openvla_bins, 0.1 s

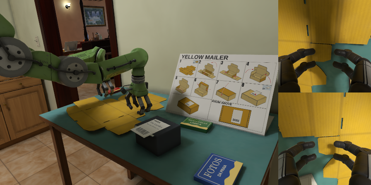R -6 87 937, -1 92 40, -59 -33 74, 44, tips 18 -30 130, 18 30 131, -18 30 131, -18 -30 131. L -199 22 1196, 16 97 18, -57 -6 82, 44, tips 18 30 130, 18 -30 131, -18 -30 131, -18 29 130. Base. Camera 388, -8 -95 -29

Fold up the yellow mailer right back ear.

128 131 129 128 128 128 89 128 128 128 128 128 128 128 128 128 128 128 128 128 131 129 128 128 128 89 128 128 128 128 128 128 128 128 128 128 128 128 128 128 128
